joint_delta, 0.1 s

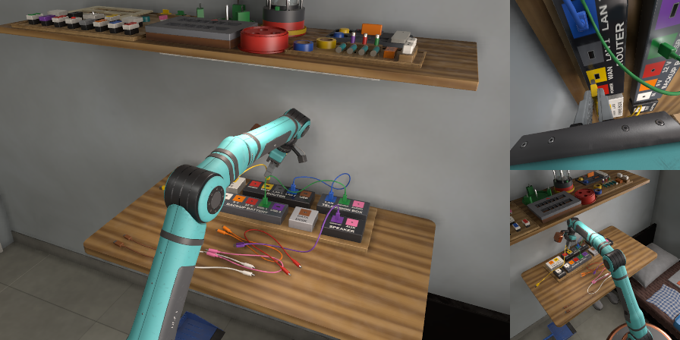R joints -6 27 69 23 87 -101, 900 180 98, -11 38 -92, -96 -26 0, 11. Base. Camera -248 -594 864, 71 52 -48, 59 -81 1

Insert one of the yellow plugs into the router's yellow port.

R505492526511487488491 B500500500
